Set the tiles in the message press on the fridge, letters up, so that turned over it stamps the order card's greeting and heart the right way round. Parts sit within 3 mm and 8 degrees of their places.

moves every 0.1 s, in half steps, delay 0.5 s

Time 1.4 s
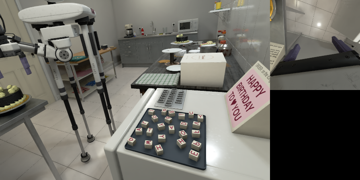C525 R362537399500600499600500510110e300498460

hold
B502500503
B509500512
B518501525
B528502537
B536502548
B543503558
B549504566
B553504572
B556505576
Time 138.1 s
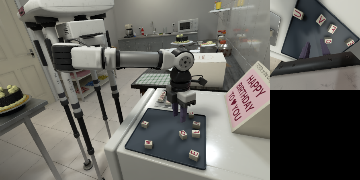C525 R531591363500600501535501406034e442519367

hold
hold
hold
hold
R500506502500502500500
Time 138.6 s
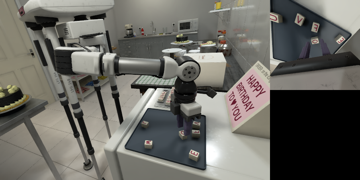C525 R531595353500600500525500403034e443522367

R498514502
R498522502
R498524500
R500518500
R500510500500500500486
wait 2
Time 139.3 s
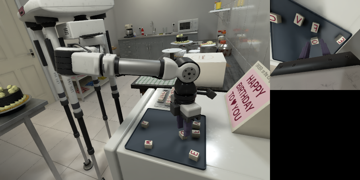C525 R531596353500600500524500403034e443522366

hold
hold
hold
R500496500500500500493
R500480500500500500504
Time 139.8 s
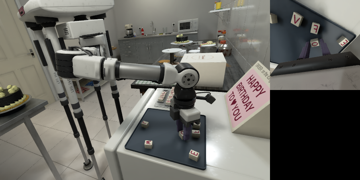C525 R531600353500600500524500403034e444524366

R500460502
R500452518500496500500
R500454538500490500500
R502468568500480500500
R502478596502472500500
R500488618500464502500
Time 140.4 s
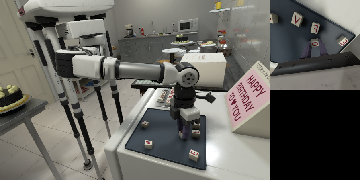C525 R531598353500600500524500403025e443524366

R501492630500462502500
R503496638502460500500
R503498638502460500500
R503500638502460500500
R503502638502460500500
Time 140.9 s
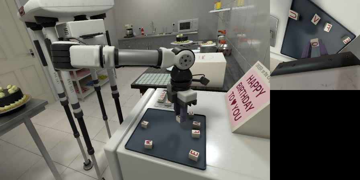C525 R531588366500600500536500407025e442517367

R503504638500460502500
R503506636500460502500
R503508626500464500500
R502510610502468500500e572512520
R500514584502476500500e560520518
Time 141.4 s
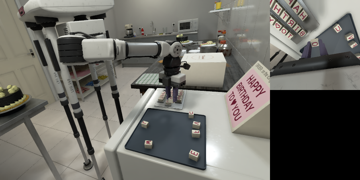C525 R531587401500600499566499425025e449514368

R500518560502482500500e546516516
R500516534500490500500
R500512518500494500500
hold
hold
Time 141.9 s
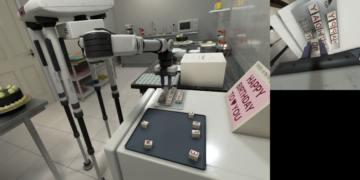C525 R532589434500600499587500451025e469515373

hold
hold
hold
hold
hold
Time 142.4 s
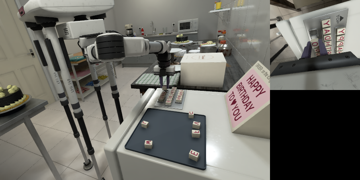C525 R532592443500600500592500460025e476517375

R500506500
R500514500
R500520500
R500522500
R502520500
R500518500
R500514498
R500510500500500500510
R502504500500500500509
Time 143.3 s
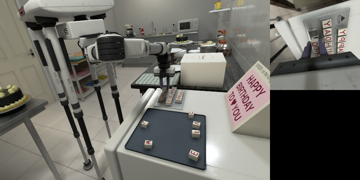C525 R532595443500600500592500460025e476518375

hold
R500500500
hold
hold
hold
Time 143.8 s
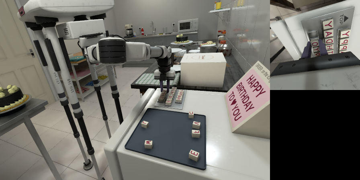C525 R532599443500600500592500460025e477520375

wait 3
R500488500
R500474498
R504464486500490500500
R508464470500476500500
R514472446500456500500
R520484424502438500500
R526492404502424500500
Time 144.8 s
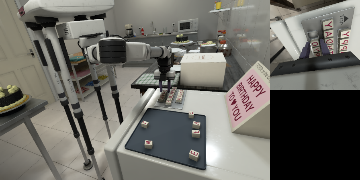C525 R532598443500600500592500460034e477520375

R528494394502416500500
R530496390500412500500
R530500390500412500500
R530504390500410500500
R530506392500412500500
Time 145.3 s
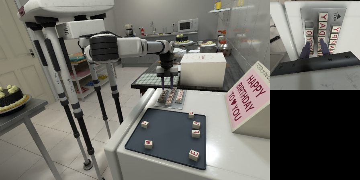C525 R535590433500600500599500488034e470517373

R528508400500418500500
R524512412500428500500
R518514432500444498500
R512516452500460498500
R508516474500476500500
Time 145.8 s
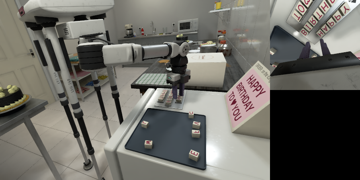C525 R542590404500600500580500560034e461522369

R506512486498488500500
hold
hold
hold
hold
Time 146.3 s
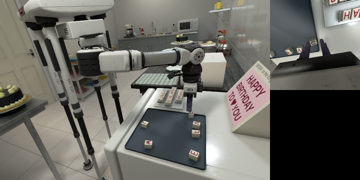C525 R548593384500600501534499594034e460526369

hold
R502506500
R504514500
R502522500
R500524500
R500518500
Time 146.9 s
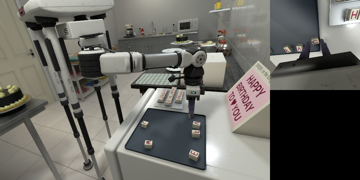C525 R548595382500600500529500596034e460527369

R502508500500500500486
R500502500
hold
hold
hold
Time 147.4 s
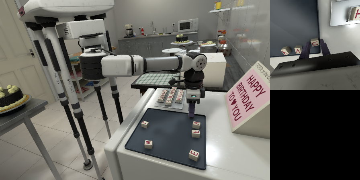C525 R549599382500600500529500596034e461529369

hold
hold
hold
R500496500500500500493
R500478500500500500504
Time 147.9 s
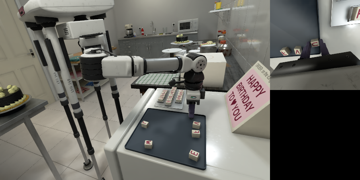C525 R549599382500600500529500596026e461529369

R500460504500502500500
R498452516500510500500
R492456532500522500500
R486468558500544500500
R482480584500562500500
R478488606500576500500
R476492616500584500500
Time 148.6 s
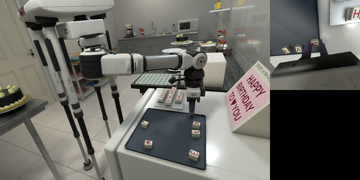C525 R549595382500600500530500595025e461527369

R474496620500588502500
R472498620500588502500
R472502622500588500500e544488518
R474506620500588498500
R476510610500582500500
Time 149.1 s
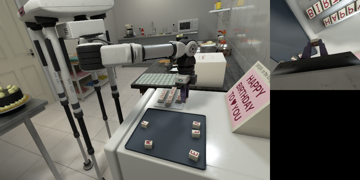C525 R545588399501600499567500574025e461521369

R480512596500572500500
R484514574500556500500
R488516552500540500500
R494516530500524500500
R498512514500512500500
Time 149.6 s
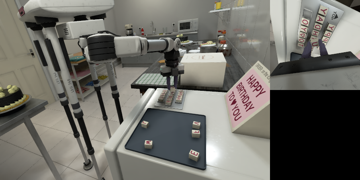C525 R538588431500600499600500506025e471516373

R498506506
hold
R500500500
hold
hold
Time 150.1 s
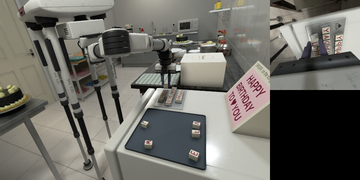C525 R535592448500600499592500461025e482515379

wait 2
R500506500
R500514498500502500500
R500520500
R500522500
R500522500
R500518500
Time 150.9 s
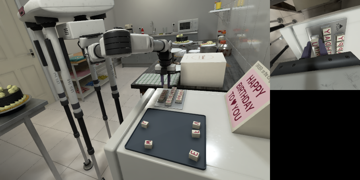C525 R535592449500600500592500460025e482515379

R500512500
R500508500500500500510
R500504500500500500509
hold
hold
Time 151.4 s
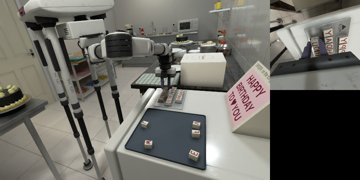C525 R535597449500600500591500459025e483517379

hold
hold
R500486500
R500470500
R498462496
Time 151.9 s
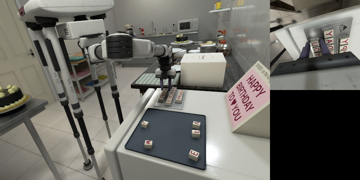C525 R535599449500600500591500459034e483518379

R496462492500500500506
R490458480
R486452466500500500512
R478450448
R472450436502500500517
R468454426
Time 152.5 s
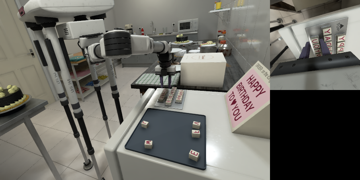C525 R534593448500600500591500459034e482516379

R464456418500500500523
R462458412
R460460408500500502510
R462466410
R464472418
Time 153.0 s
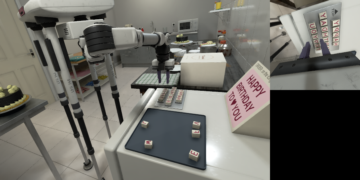C525 R529581436500600500591500459034e468510374

R470478434
R478484452
R488492472500500500500
R496496486500500500503
hold
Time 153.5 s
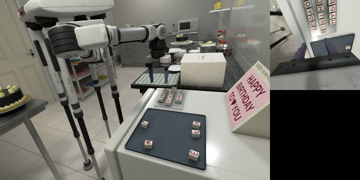C525 R519570413500600500591500459061e443508370

hold
hold
hold
hold
hold
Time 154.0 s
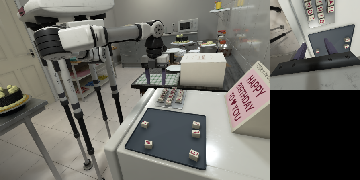C525 R515567404500600500591500459062e432508369

hold
hold
hold
hold
hold
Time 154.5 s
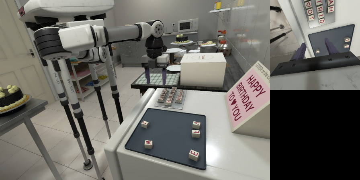C525 R515567404500600500591500459064e433508370

hold
hold
hold
hold
hold
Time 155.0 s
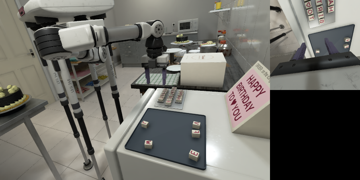C525 R515567404500600500591500459064e433508370

done
